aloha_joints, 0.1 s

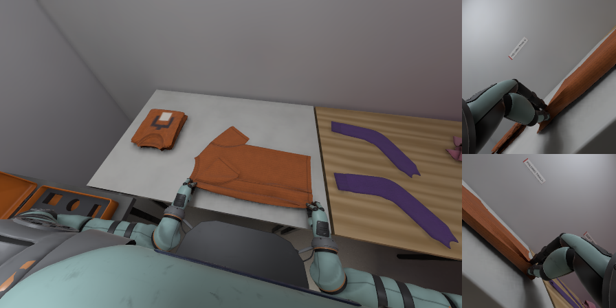R joints 14 60 -85 128 -39 -100 141, 301 -214 829, 70 1 -72, 72 1 70, 0, tips 13 28 105, 18 42 105, 3 41 106. L joints 7 58 -78 128 -43 -96 137, 295 212 828, 70 1 -72, -72 -1 -70, 0, tips 12 -30 105, 18 -43 106, 2 -42 106. Torso joints 274. Base. Head 12 52. Camera 111 16 1388, 53 13 -84, 21 -98 -2
[0.118, 1.010, -1.360, 2.233, -0.753, -1.676, 2.383, 0.00, 0.012, -0.030, 0.105, 0.018, -0.043, 0.106, 0.002, -0.042, 0.106, 0.245, 1.053, -1.483, 2.239, -0.683, -1.740, 2.465, 0.01, 0.013, 0.028, 0.105, 0.018, 0.042, 0.105, 0.003, 0.041, 0.106, 0.274, 0.000, 0.000, 0.000, 0.210, 0.907]

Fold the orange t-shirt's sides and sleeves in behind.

[0.108, 1.001, -1.365, 2.214, -0.776, -1.679, 2.400, 0.00, 0.016, -0.062, 0.089, 0.015, -0.022, 0.095, 0.005, -0.031, 0.099, 0.233, 1.043, -1.487, 2.219, -0.711, -1.746, 2.485, 0.00, 0.017, 0.061, 0.089, 0.015, 0.020, 0.093, 0.005, 0.030, 0.099, 0.274, 0.000, 0.000, 0.000, 0.213, 0.904]
